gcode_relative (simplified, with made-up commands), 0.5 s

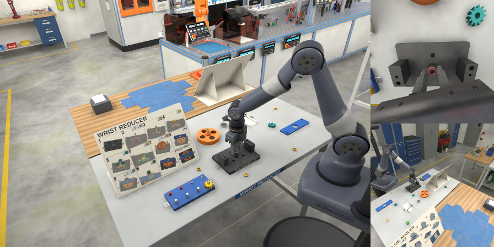R 476 113 57, 0 -1 -100, -8 -100 1, 26. Base. Camera 53 927 834, 55 -62 -56, -78 -63 -8

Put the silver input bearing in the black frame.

G91 G1 X-3.5 Y-1.0 Z-24.3 A0.0 B0.0 C0.0 S0.0
